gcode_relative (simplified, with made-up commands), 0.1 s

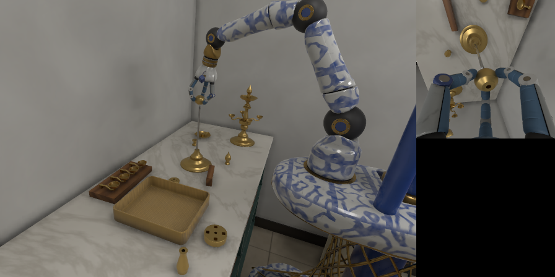R 590 -135 324, 22 -9 -97, 91 -33 24, 38, tips 0 -25 146, 25 14 146, -23 14 146. Base. Camera 223 780 555, 30 -87 -39, -93 -36 7

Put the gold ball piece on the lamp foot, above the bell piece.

G91 G1 X-0.1 Y-0.4 Z-2.4 A0.0 B0.0 C0.0 S23.3
